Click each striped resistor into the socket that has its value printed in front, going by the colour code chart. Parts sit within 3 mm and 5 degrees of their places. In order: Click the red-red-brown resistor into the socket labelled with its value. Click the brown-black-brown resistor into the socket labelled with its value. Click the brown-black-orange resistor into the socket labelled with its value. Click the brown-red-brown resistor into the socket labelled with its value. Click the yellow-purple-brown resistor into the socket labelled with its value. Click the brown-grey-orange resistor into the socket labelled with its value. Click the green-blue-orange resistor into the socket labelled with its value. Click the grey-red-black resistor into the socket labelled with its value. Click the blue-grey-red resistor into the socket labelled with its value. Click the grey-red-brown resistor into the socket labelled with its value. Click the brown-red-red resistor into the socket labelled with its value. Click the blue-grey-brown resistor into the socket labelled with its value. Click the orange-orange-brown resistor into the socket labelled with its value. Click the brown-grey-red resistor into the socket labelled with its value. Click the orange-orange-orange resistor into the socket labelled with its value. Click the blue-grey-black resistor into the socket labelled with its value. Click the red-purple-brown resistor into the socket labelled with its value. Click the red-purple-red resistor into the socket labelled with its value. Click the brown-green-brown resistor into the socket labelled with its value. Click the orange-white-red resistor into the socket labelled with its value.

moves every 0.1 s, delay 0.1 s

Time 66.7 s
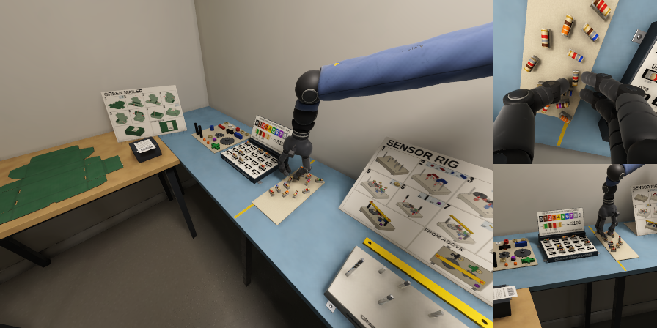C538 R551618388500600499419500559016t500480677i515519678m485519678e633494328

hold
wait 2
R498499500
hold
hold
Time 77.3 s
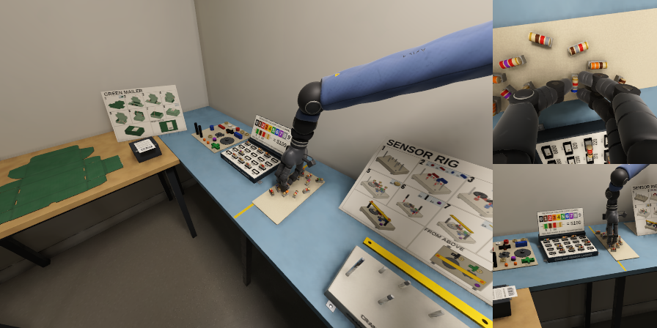C538 R545624380492599494414490451007t500485677i515514678m485514679e632489326

R497479507502495497500t500524488i500483492m500482492
R494474517505489493500e471474503
R489476533506487491500i500482492m500481492e456473511
R486481546506488491500t500521489e452482516
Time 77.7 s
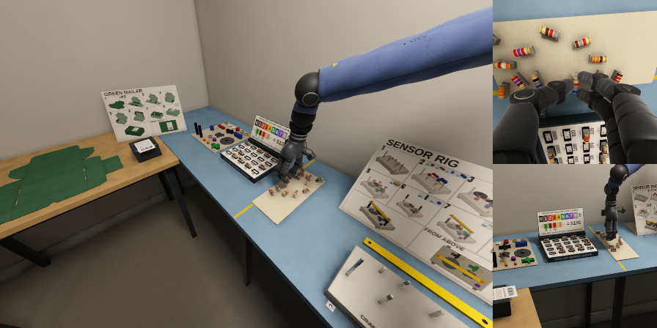C538 R544616384496600497417495444002t500488676i515513678m485513678e626483326

R486489555504492494500e456495521
R487495557m500482492e462506523
R489499551e469511522
R490500541e474511518
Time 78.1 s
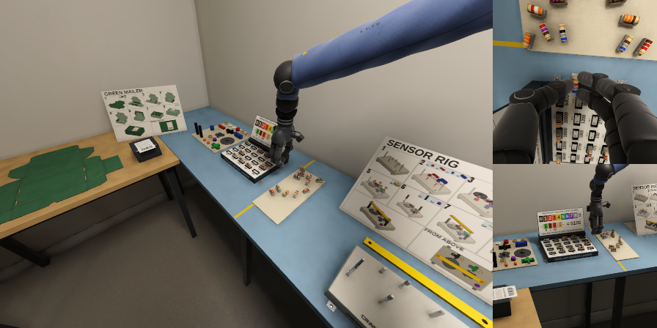C538 R539611408505600502425505434002t500488676i515513678m485512678e605480336

R493503525e484511513
R496507511e494510508
R499509502e500509505
R499507499e501507504
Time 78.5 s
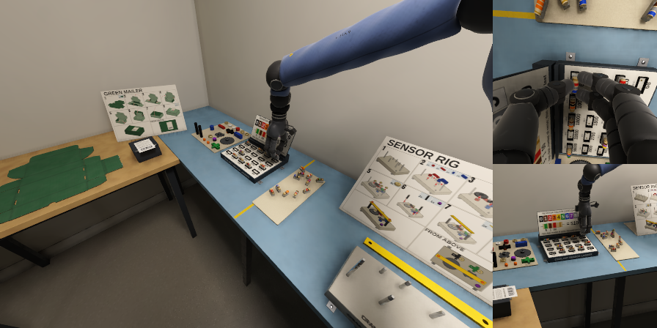C538 R537613418505600502425505435002t500488676i515513678m485512678e600483339

R499504499
hold
hold
hold
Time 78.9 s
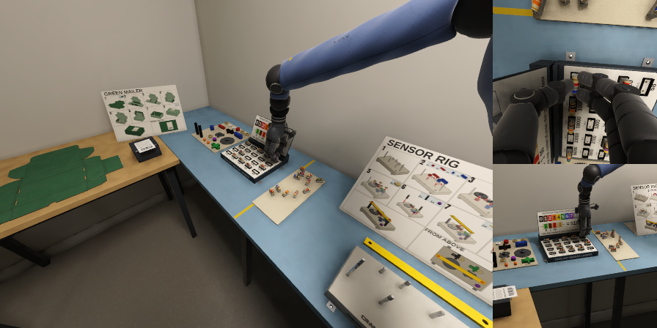C538 R537615418505600502425505435002t500488676i515513678m485512678e600484340

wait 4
R499500499
R499501500
R498502501
R498503501
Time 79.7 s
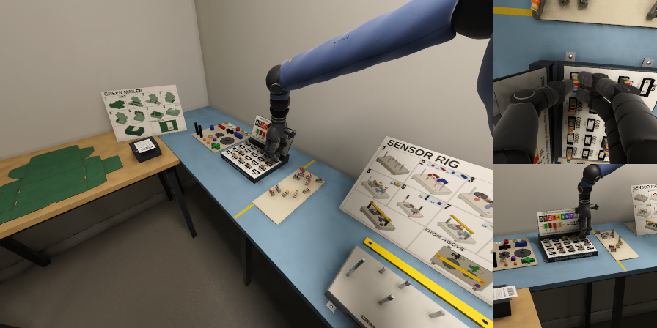C538 R537616418505600503425505435002t500488676i515513678m485512678e600484340

R499504501
R500505500
R500508500
R500512499
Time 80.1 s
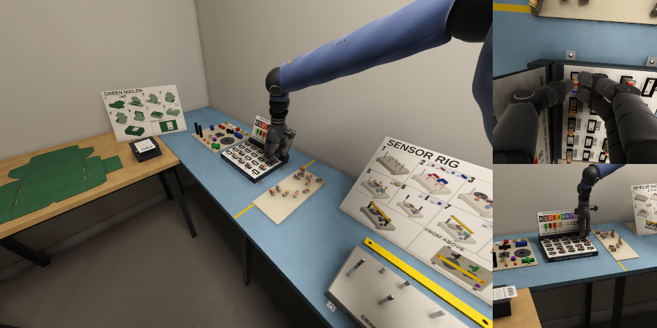C538 R537618419505600503425505435002t500488676i515513677m485512678e600485341

R500515499
R500518499
R500518500
R500517500
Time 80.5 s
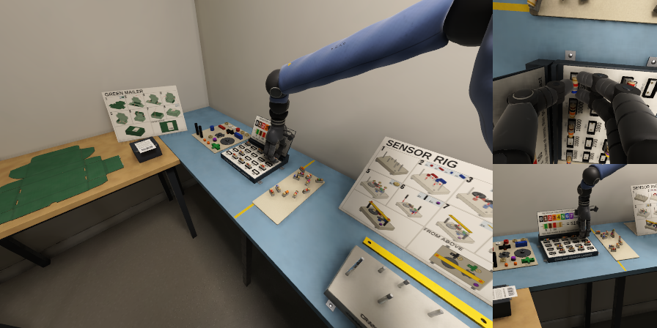C538 R537619420505600503425506435002t500487675i515512676m485512677e600487343

R500510499
R500503499
R500498499e498498499
R500495499
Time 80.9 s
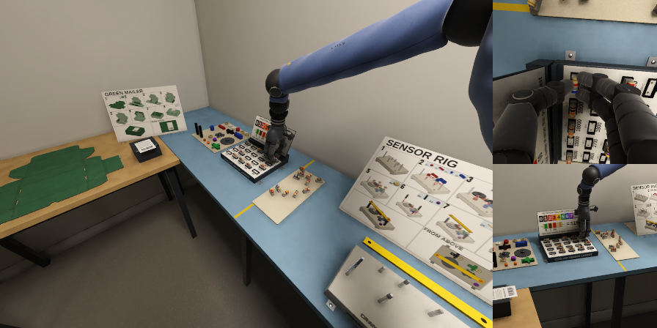C538 R537618419505600502425505435003t500487675i515512676m485512677e600486342

R500495499
hold
hold
Rt500511495i500491496m500490496
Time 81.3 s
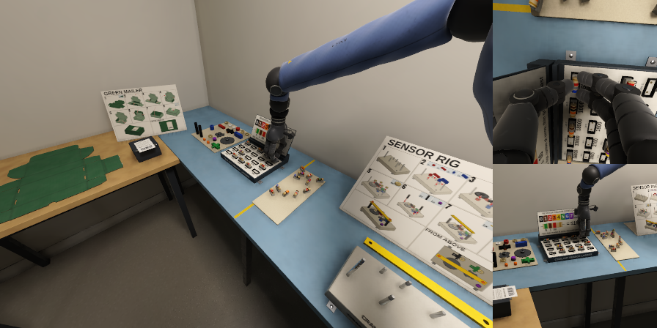C538 R537617419505600502425505435002t500488676i515513677m485512677e600485340

Rt500499500i500499500m500499500
R499493499t500498500i500501500m500501500
R500488498500499500500t500497500i500502500m500502500
R503485492500494500500t500496500i500504499m500504499
R507485485499488500500t500496500i500504500m500504500
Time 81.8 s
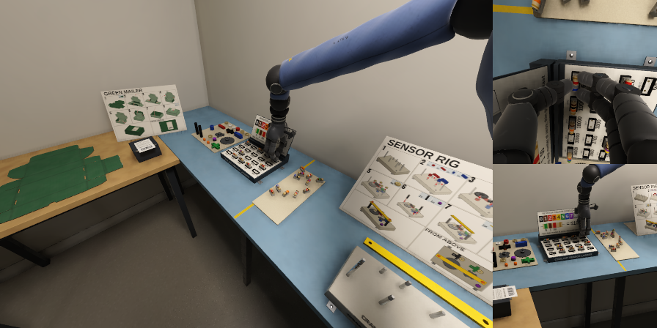C538 R537615419505600503425505434005t500486676i515514677m485513678e600484340

R514490473499480501500t500496500m500504500e529498487
R521495463499473501500t500497501i500502501e541500482
R525499456499470501500
R525499454498469501500
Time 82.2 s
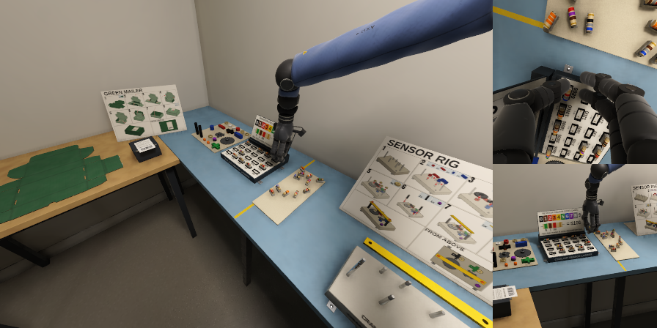C538 R543611408503600503446504416014t500481676i515517677m485518678e612480333

R526499452498468501500e546504475
R526499452498468501500i500501500e547507474
R527500453497469501500e540504473
R524502457497470500500e538512478
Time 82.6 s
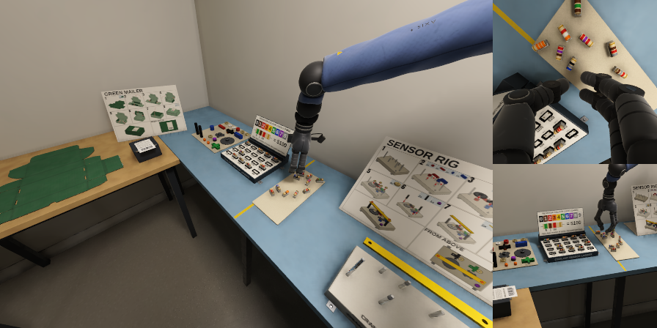C538 R556611386500600502495502400016t500480677i515518678m485519678e634479318

R519507464498473500500e533517484
R514512473498479500500
R507512485499488499500
R502509494
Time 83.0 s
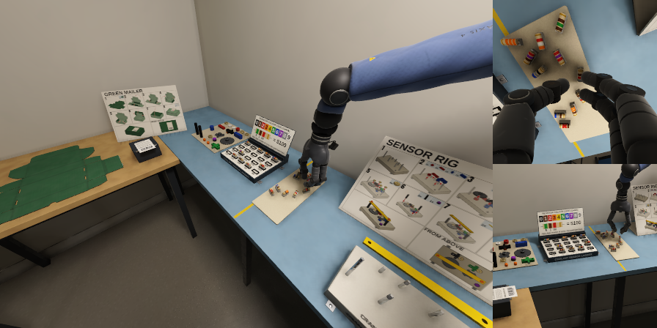C538 R564615373500600500530500405016t500480677i515519678m485519678e643484313

R499505499
R499501500499500500500
hold
hold
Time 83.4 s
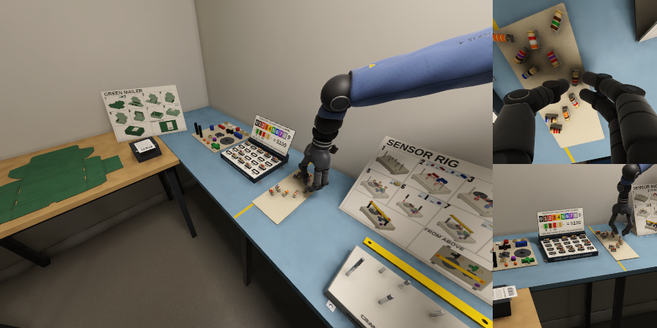C538 R564617372500600499532499405016t500480677i515519678m485519678e643485314

R499503499
R499508499501501500500
R499512499
R500512499
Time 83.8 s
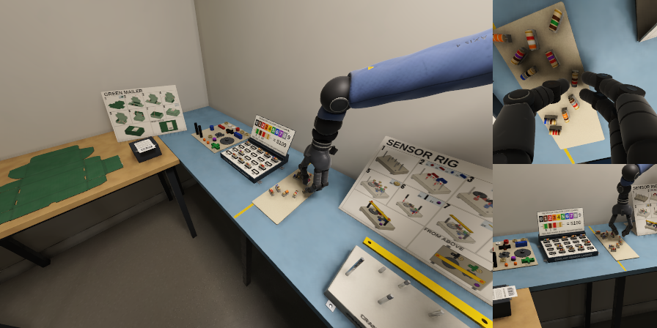C538 R564619372500600499532499405016t500480677i515519678m485519678e644486314

R499509499
R499506499
hold
hold
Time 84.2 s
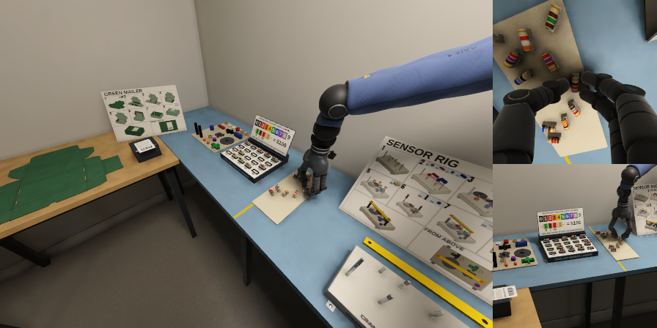C538 R564624372500600500531500405016t500480677i515519678m485519678e644489316

hold
R499499499t500505500i500496500m500496500
R499500500
Rt500505500i500496500m500496500
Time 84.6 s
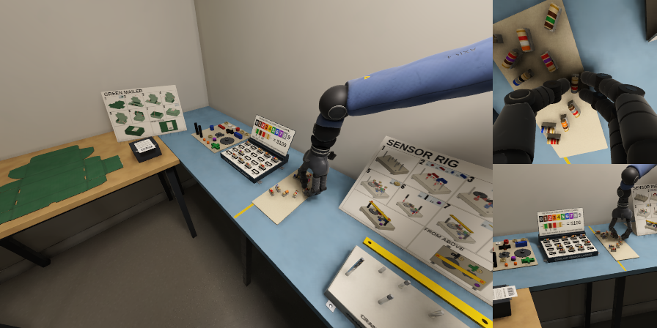C538 R564624372500600500531500405012t500482677i515517678m485517678e644489316

R499499499t500505500i500495500m500496500
Rt500501500m500501500
R499498499t500505498i500497499m500497499
R499494499t500514493i500491496m500490496
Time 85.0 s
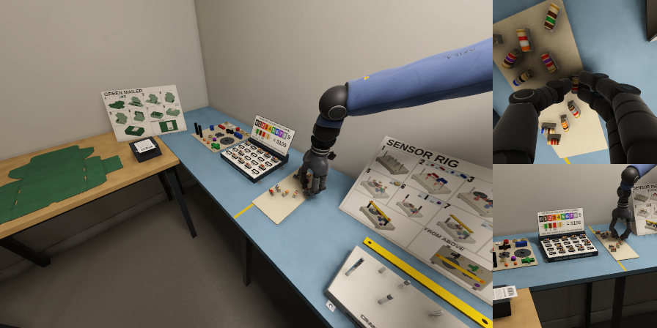C538 R564624372500600500531500405007t500485677i515514679m485515678e644489316

R498487500500501500500t500522489i500485493m500483493
R494479505500506500500t500523488i500483492m500482492e494490498
R488474511499512499500i500482492m500482492
R479475521499519499500
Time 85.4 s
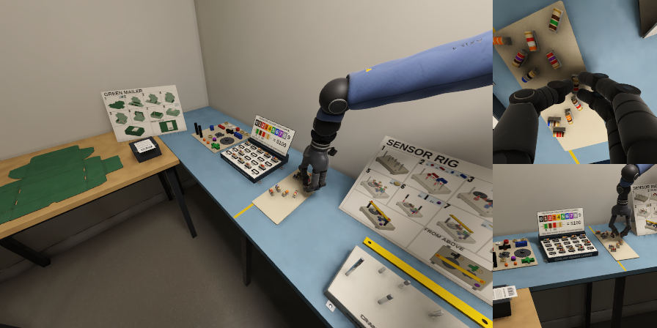C538 R563618374500600500525500403004t500487676i515514678m485514677e643486315

R471480530499526500500
R467488536499530500500
R464494539499532500500e465507531
R463498539500532499500
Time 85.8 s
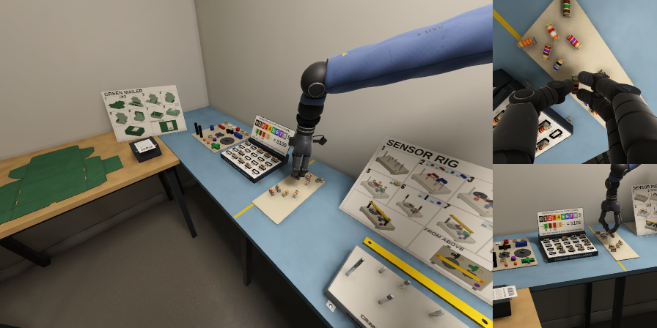C538 R551611387500600497487497401003t500487676i515513678m485514677e633485323

R463498539500532499500
R464499537500532500500
R467500535500530501500
R474504529501526500500
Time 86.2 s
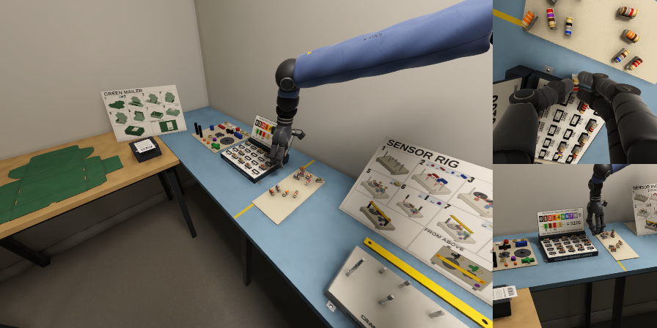C538 R535612405499600496439496421003t500487676i515513678m485514677e614491338

R480508521501521500500e481515516
R488509511501512500500
R495507503
R499503499
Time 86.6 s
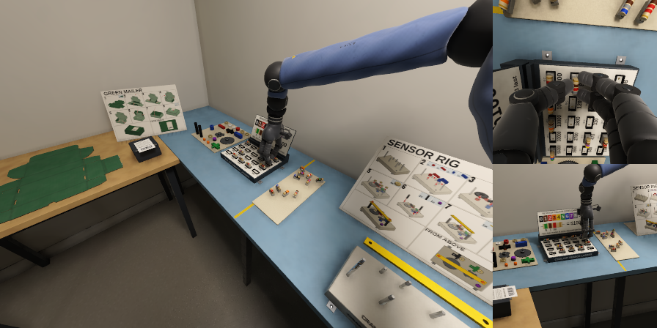C538 R529615411498600497424496435003t500487676i515513678m485514677e609495342

R499500499
hold
hold
R499501501499500502500
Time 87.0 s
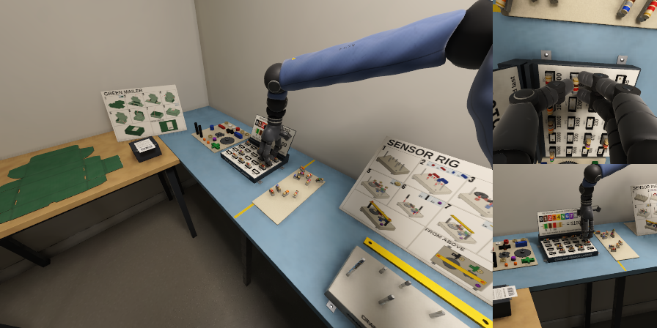C538 R529615411498600497424497435003t500487676i515513678m485514677e609496343

R500502502498500504500
R500504502498500504500
R498504500
R498505499
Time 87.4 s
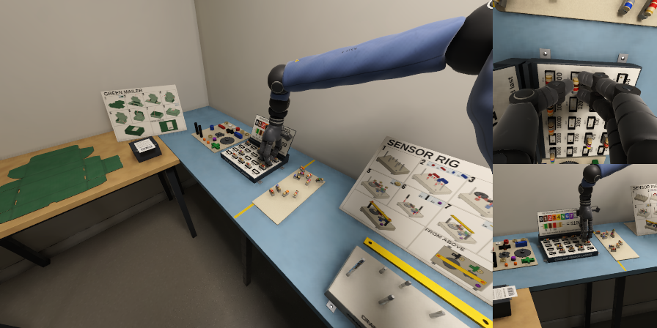C538 R529617412493600495425491435003t500488676i515514678m485513677e611499343

R498505499
R498509499
R499512500
R499516500
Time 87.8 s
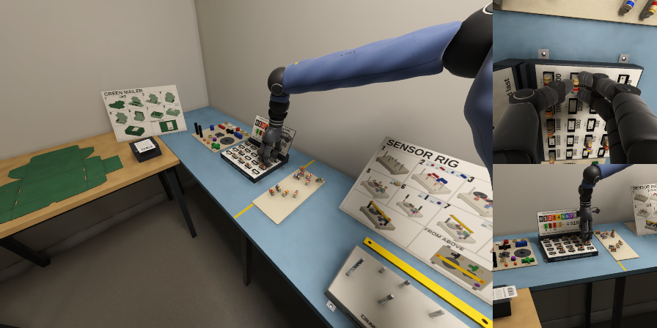C538 R529619412493600495425492435003t500488675i515514677m485514677e611500344

R499519500
R498518500
R498516499
R498510499
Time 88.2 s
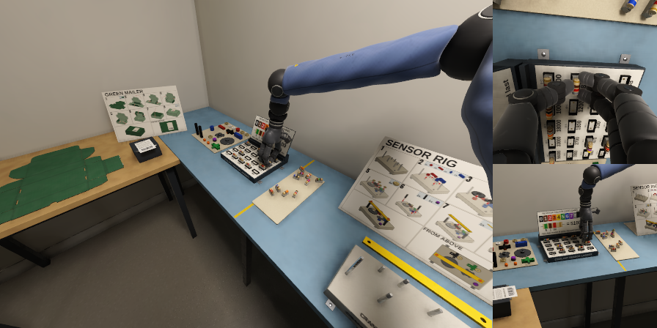C538 R529620413493600495425491435003t500488674i515514677m485514677e611501346

R498503499
R498498499
R498495499
R498495499
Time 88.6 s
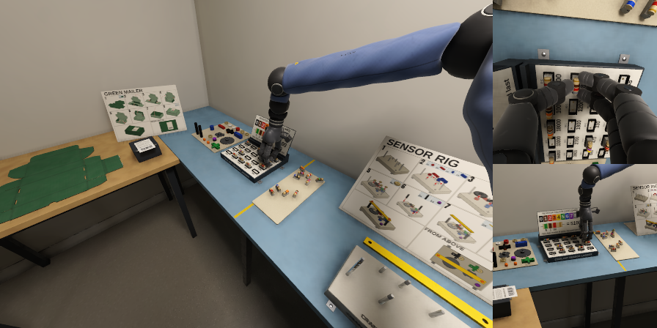C538 R529618412493600494425491435004t500488675i515514677m485514677e611500344

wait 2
Rt500512495i500491497m500491497
Rt500501500i500501500m500501500
R498492500t500499500i500502500m500502500e497496500
R498487499t500498499i500503499m500503499e497492498
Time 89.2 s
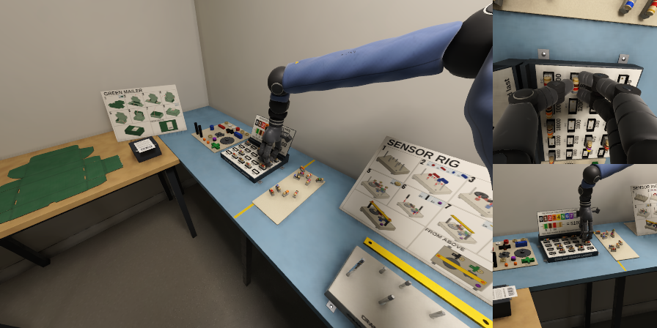C538 R529618412493600495425491435005t500487676i515514678m485514678e611500344

R498483492t500498499
R499483482t500496500i500502500m500502500
R499488469t500496501i500502501m500502501
R498494458
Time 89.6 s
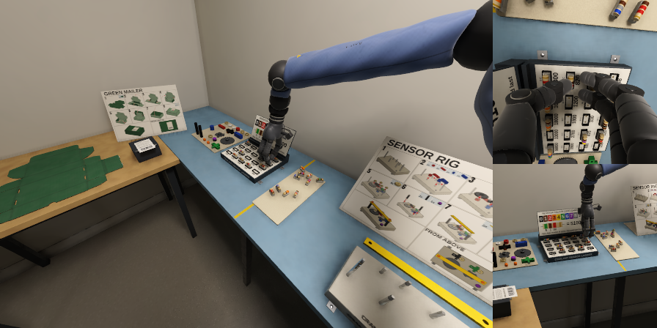C538 R529612408493600495425492435010t500484675i515517677m485517677e613495341

R497498449500502499500t500497501e520497488
R497499445501505497500i500501500e517494488
R496501445504513492500e505491493
R495503448506521488500e483479497
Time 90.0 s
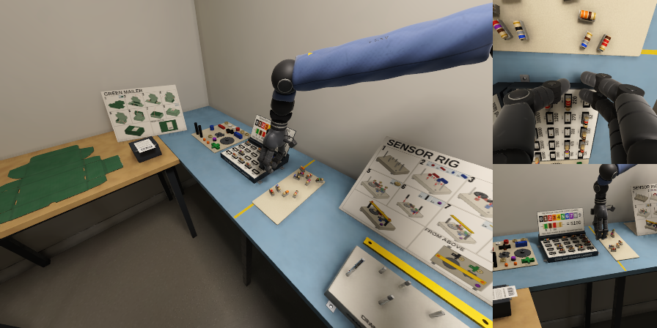C538 R528611389495600497422494437015t500480676i515518678m485518678e621493335

R495508458506524486500e463471502
R496512469505521487500e459480508
R497512483502513491500
R499510493500506496500
